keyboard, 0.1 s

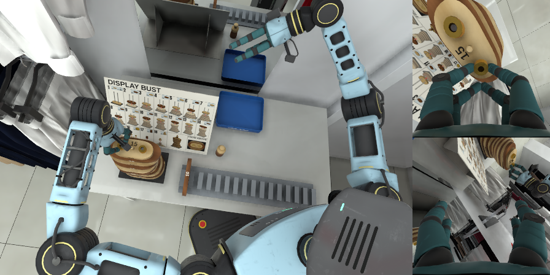R 155 531 467, -77 64 -4, -42 -56 -71, 112, tips 19 -66 131, 19 66 131, -19 66 131, -19 -66 131. L -222 734 238, 0 100 0, -64 0 -77, 18, tips 19 16 130, 19 -17 131, -19 -5 126, -19 5 126. Base. Camera 1006, 9 94 34, 100 -9 0

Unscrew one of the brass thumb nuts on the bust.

L> a1 s4 q12 x15
